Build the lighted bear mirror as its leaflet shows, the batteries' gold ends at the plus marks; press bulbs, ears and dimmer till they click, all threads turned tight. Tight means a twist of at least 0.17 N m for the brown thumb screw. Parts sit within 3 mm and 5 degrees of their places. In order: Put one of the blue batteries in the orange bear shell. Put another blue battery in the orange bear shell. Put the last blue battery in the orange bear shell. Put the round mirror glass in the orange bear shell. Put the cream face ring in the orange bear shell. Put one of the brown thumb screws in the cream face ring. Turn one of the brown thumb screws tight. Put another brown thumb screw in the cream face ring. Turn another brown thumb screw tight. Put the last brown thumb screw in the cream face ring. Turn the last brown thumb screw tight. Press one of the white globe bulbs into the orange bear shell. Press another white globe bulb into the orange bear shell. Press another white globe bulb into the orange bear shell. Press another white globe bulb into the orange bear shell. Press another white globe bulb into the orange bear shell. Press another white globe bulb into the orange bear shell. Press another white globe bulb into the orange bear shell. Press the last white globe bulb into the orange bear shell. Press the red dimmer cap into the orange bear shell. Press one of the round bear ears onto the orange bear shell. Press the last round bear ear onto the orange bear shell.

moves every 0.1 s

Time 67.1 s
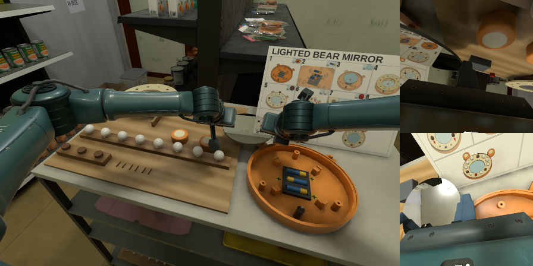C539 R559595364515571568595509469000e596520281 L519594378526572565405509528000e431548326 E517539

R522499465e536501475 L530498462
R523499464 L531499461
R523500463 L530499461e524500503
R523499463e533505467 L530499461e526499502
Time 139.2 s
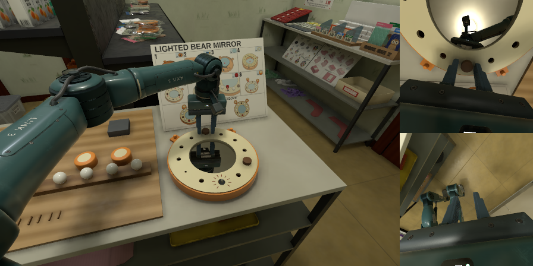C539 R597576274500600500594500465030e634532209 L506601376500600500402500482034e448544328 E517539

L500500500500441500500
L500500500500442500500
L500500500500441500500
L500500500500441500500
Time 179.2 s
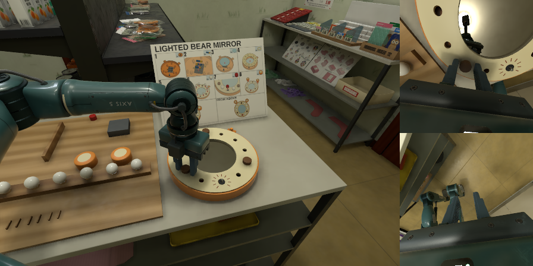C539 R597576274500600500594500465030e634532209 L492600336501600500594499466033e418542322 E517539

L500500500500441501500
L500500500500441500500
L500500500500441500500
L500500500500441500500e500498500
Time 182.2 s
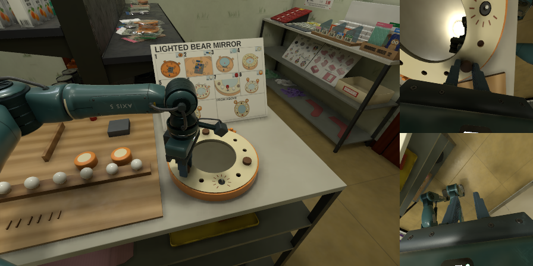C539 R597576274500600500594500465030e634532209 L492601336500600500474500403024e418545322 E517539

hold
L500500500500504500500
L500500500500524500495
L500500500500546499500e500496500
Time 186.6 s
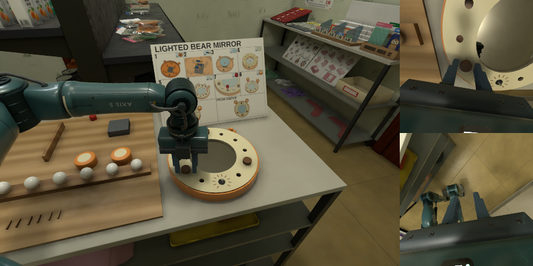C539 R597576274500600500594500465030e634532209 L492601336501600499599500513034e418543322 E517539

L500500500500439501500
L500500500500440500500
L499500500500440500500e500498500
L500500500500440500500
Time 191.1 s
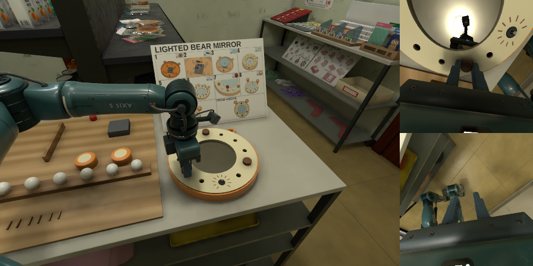C539 R597577274500600500594500465030e634532209 L491601336500600500533500406024e418543322 E517539

hold
hold
L500499500500500500500
L500499500500500500510
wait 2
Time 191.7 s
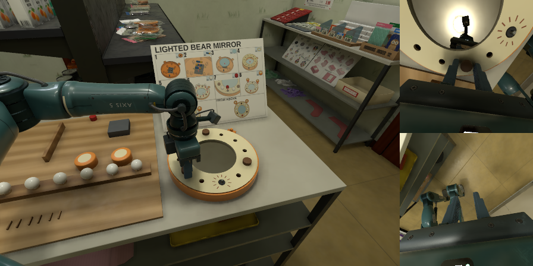C539 R597577274500600500594500465030e634532209 L492601336500600500533500406034e418543322 E517539

hold
L500501500500487500500
L500501500500463500500
L500500500500446500500e500499500
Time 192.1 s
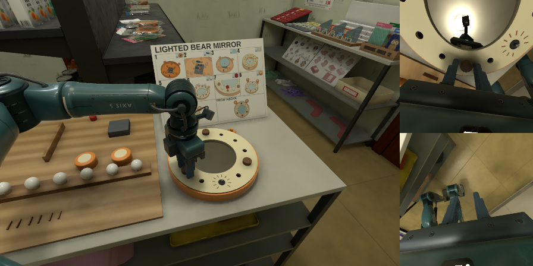C539 R597577274500600500594500465030e634532209 L492601336500600500564500423034e418543322 E517539

L500500500500440500500
L500500500500440500500
L500501499499439501500
L500500500499440501500e502498501
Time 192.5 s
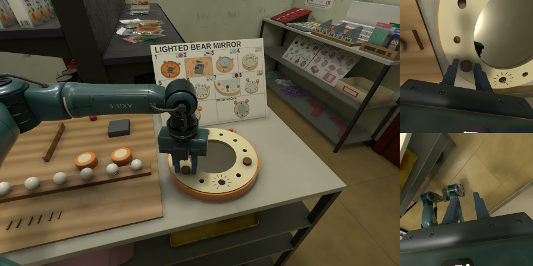C539 R597576274500600500594500465030e634532209 L492601336500600499600500502034e418544322 E517539

L500500500500440500500
L500500500500439500500
L500500500500440500500
L500500500500440501500
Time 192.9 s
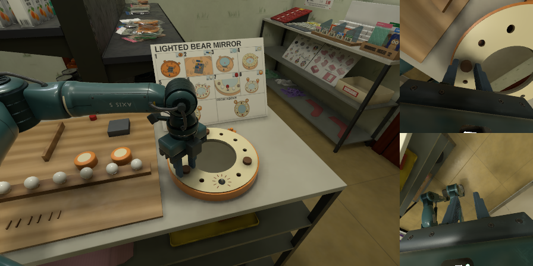C539 R597576274500600500594500465030e634532209 L492601336500600500561500579034e418543322 E517539

L500500500500440501500e499499500
L500500500500440500500
L500500500500440500500
L500500500500440500500
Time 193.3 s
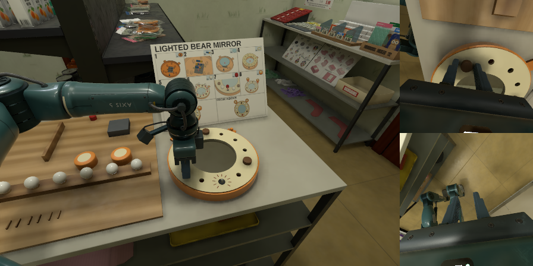C539 R597576274500600500594500465030e634532209 L492601336500600500476500597034e418544322 E517539

L500500500500440501500
L500500500500440501500e500500500
L500501500500439500500
L500501500500439500500
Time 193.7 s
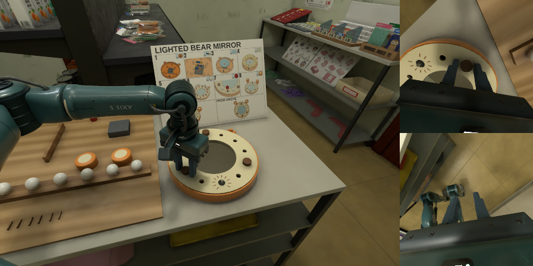C539 R597577274500600500594500465030e634532209 L491602336501600500409501542034e417545322 E517539

L500501500500439501500e502499501
L500500500500440501500
L500499500500441500500
L500499500500453500487
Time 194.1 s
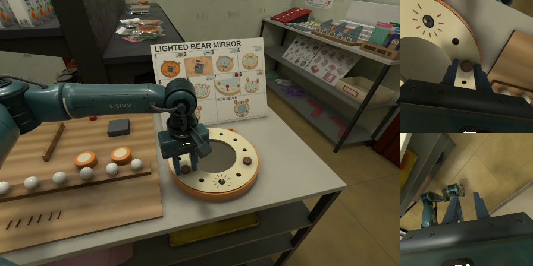C539 R597576274500600500594500465030e634532209 L492601336501600500410501457034e418544322 E517539

L500500500500477500500
L500500500500494500500
hold
L501500500500500500495
hold
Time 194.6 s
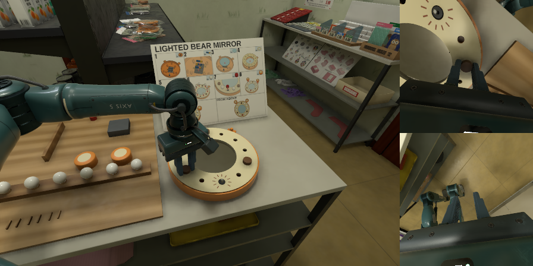C539 R597576274500600500594500465030e634532209 L492601336500600500415500447024e418545322 E517539

L500500500500514500500
L500500500500537500500
L500500500500554500500e499497500
L500500500500560500500
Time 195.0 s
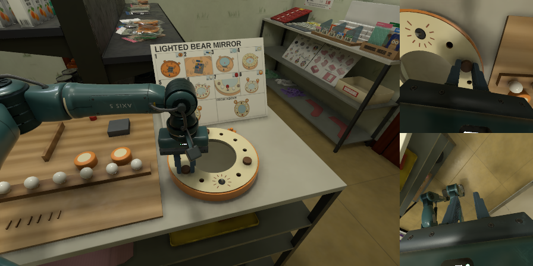C539 R597576274500600500594500465030e634532209 L491601336500600500400500491024e418544322 E517539

L501500500500560499500
L500500500500561499500
L500500500500561499500
L500500500500561499500e500496500
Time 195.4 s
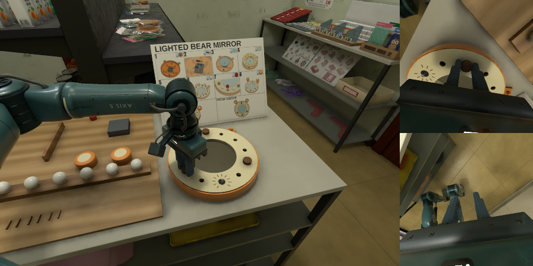C539 R597576274500600500594500465030e634532209 L491601336500600500440500580024e418544322 E517539

L500500500500561499500
L500500500500560500500
L500500500500560500500
L500500500500560500500
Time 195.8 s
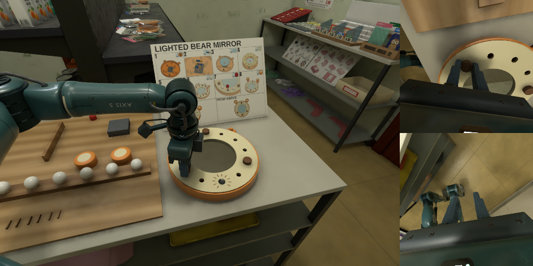C539 R597576274500600500594500465030e634532209 L491601336500600500524500597024e418543322 E517539

L500500500500560499500
L500500500500561499500e500496500
L500500500500560500500
L500500500500560500500
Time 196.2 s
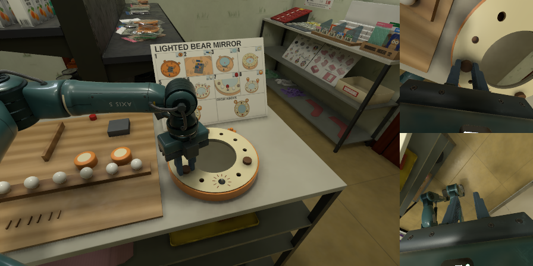C539 R597576274500600500594500465030e634532209 L491601336500600500591500542024e418542322 E517539

L500500500500561500500
L500500500500561499500
L500500500500561499500
L500500500500560499500
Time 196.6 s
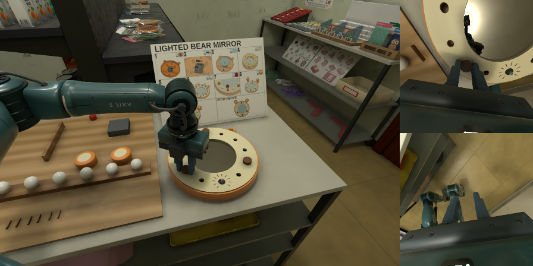C539 R597576274500600500594500465030e634532209 L491601336500600500589500455024e418543322 E517539

L500500500500560499500e500497500
L500500500500561499500
L500500500500547500500
L500500500500523500500
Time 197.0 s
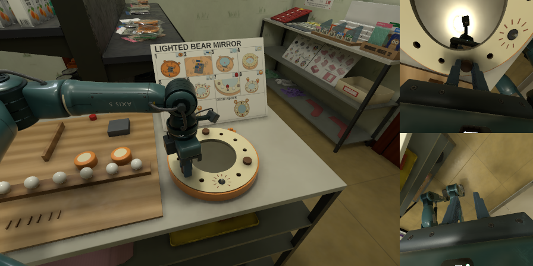C539 R597576274500600500594500465030e634532209 L491601336500600500535500406024e418542322 E517539

L500500500500506500500
hold
hold
L500500500500500500510
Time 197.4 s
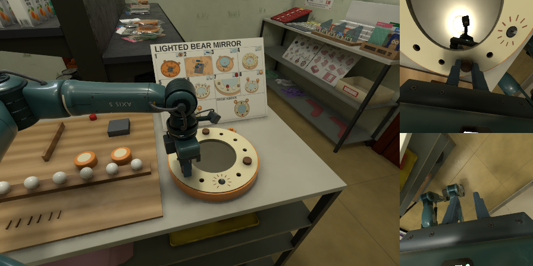C539 R597576274500600500594500465030e634532209 L491601336500600500533500406024e418542322 E517539

hold
hold
hold
L500500500500486500500
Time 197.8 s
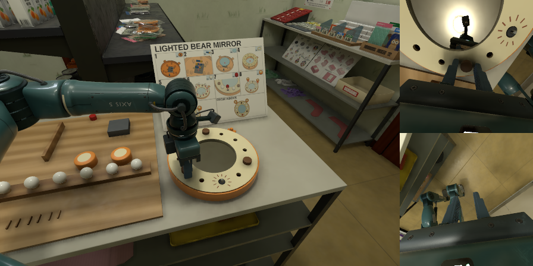C539 R597576274500600500594500465030e634532209 L491601336500600500535500406034e418542322 E517539

L500500500500462500500
L500500500500446500500
L500500500500442500500e500498500
L500500500500440501500
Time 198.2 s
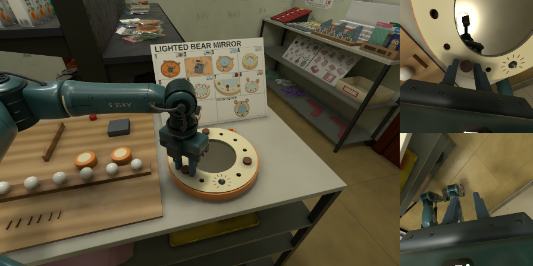C539 R597576274500600500594500465030e634532209 L491601336500600500591500458034e417543322 E517539

L500500500500440501500
L500500500500440500500
L501500500500440500500
L500500500500440500500e500499500
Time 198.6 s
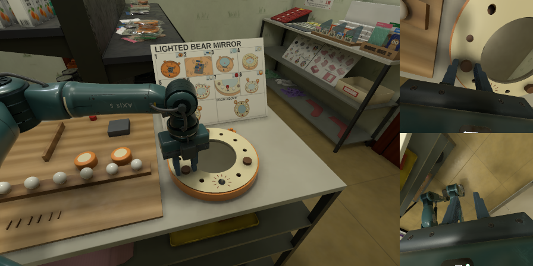C539 R597576274500600500594500465030e634532209 L492601336500600500589500545034e418543322 E517539

L500500500500440500500
L500500500500440500500
L500500500500439500500
L500500500500439500500
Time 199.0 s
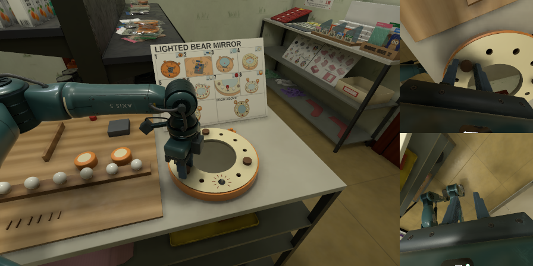C539 R597576274500600500594500465030e634532209 L492601336500600500521500598034e418544322 E517539

L500500500500440500500e500499500
L500501500500440501500
L500500500500440501500
L500500500500440500500
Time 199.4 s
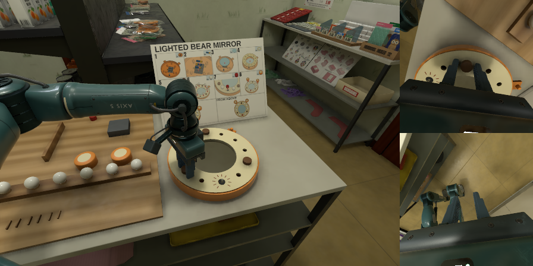C539 R597576274500600500594500465030e634532209 L492601336500600500437500577034e418544322 E517539

L500500500500439500500e500499500
L500500500500439500500
L500500500500440500500
L500500500500440500500
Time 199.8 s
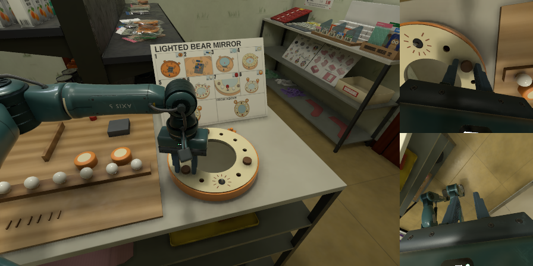C539 R597576274500600500594500465030e634532209 L492601336501600500400501499034e417544322 E517539

L500500500499439501500
L500500500499453501486
L500501500500477500500
hold
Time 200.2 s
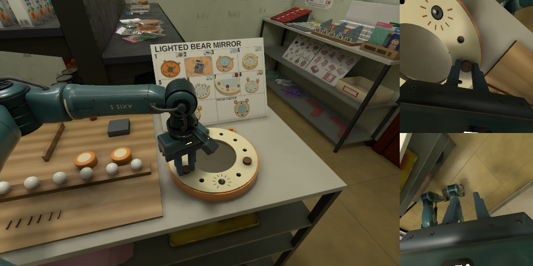C539 R597576274500600500594500465030e634532209 L491601336500600500415500447024e418545322 E517539

L501500500500500500493
L501500500500513500500
L500501500500535500500e499497500
L500501500500551499500
